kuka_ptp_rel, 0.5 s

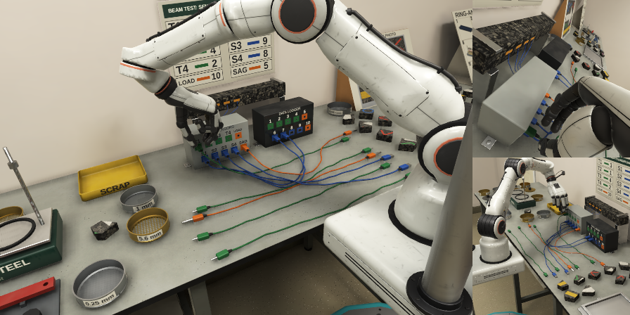R joints -40 44 66 -67 114 96, 613 302 123, 4 1 -100, 2 -100 -1, 20, tips 21 46 177, 34 87 178, 9 87 178, -14 57 93, -30 55 85. Torso joints 468. Base. Camera -234 552 539, 80 -34 -49, -44 -90 -9

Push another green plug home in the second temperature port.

PTP_REL {A1 -4.21, A2 -12.20, A3 20.47, A4 3.67, A5 -19.54, A6 2.10}
GRIP(19.8)
